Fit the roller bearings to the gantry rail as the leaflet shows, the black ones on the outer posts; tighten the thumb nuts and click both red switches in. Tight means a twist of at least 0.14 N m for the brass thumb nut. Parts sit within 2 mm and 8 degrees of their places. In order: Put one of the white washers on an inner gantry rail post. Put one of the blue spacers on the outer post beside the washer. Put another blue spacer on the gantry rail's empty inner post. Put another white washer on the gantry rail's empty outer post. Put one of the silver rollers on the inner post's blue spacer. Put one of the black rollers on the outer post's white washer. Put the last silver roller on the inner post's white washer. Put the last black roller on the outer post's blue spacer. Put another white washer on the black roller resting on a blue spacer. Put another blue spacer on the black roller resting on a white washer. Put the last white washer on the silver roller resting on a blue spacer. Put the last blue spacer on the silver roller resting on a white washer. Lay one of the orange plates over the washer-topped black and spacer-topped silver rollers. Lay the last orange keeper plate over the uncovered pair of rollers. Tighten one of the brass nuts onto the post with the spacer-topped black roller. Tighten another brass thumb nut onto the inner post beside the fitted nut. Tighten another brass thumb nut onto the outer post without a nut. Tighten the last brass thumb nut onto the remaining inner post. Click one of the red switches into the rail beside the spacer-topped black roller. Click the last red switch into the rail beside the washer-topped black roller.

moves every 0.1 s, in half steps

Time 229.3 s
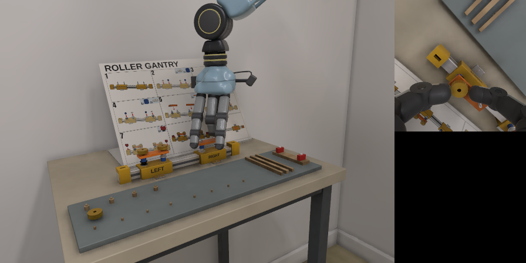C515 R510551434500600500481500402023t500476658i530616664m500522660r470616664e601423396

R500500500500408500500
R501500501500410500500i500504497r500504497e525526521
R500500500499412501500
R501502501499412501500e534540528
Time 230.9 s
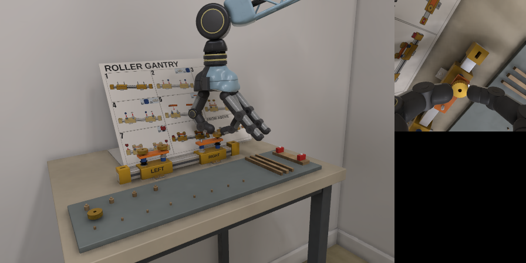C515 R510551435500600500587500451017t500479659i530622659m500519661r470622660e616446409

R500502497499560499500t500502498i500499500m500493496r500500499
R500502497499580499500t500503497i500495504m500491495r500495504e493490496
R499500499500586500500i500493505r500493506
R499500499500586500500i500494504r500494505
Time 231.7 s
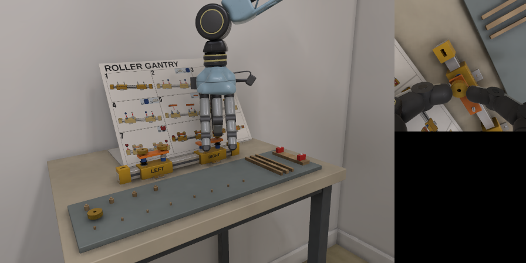C515 R510551434500600500490500400017t500477658i530609670m500518660r470608670e610434404

R499498499500588500500
R499498499499588499500
R499500499499588499500i500503498m500493497r500496502
R499500499500588500500e479480484
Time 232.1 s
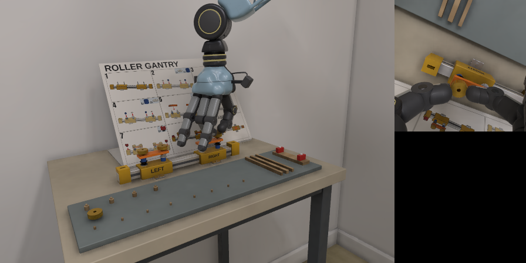C515 R510551434500600500432500427017t500477658i530603674m500517660r470607671e604427399

R499500499500588500500r500495503
R499500499500590500500r500495503
R499500499501592499500e477480481
R500500497501568499500
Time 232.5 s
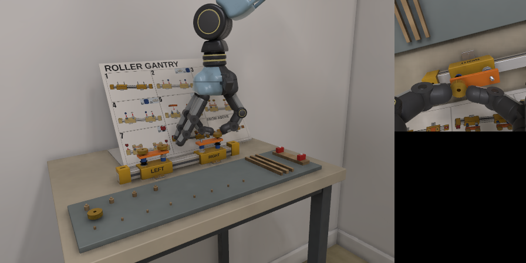C515 R509551434500600500401500485017t500477658i530604673m500517660r470601674e599422395

R500500497500532500500
hold
hold
R500500497500492500500t500504498i500503498m500495498
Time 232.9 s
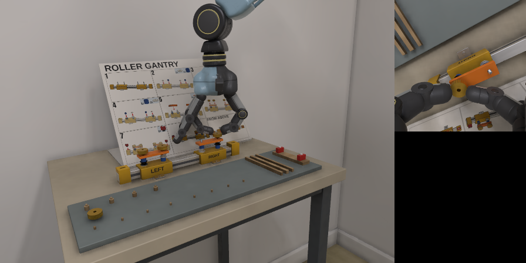C515 R509551434500600500400500500017t500477658i530604673m500517660r470600674e598421395

R500500497500482500500t500501499i500501499m500499499
R500500497500454500500t500499500i500501500m500501500
R500500497500424500500
R503500500500410500500t500499500i500502499m500502500
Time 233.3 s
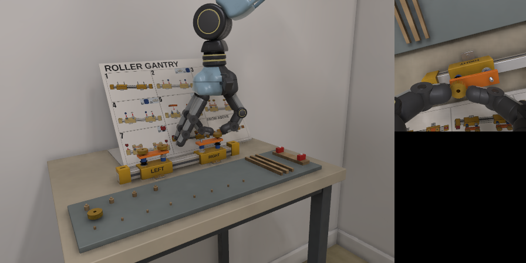C515 R510551434500600500405500469018t500476658i530603673m500518660r470600674e600423396

R501500501500410500500t500498500m500502500e525528523
R501500501500410500500i500506496m500504500r500507496
R501500501500410500500t500499500i500511493m500503500r500514491
R501500499500410500500t500501500i500513490r500518488e526532522
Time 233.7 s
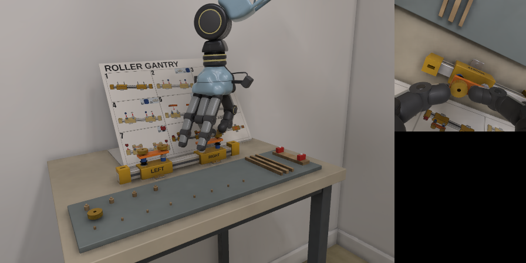C515 R510551434500600500445500416023t500475658i530610669m500521660r470607671e605428400

R500500500499412501500i500513490r500515488
R501502501499414501500i500509492r500510492e523532519
R500500503500416500500i500509493
R501500499500416500500i500505496r500505496e515526513
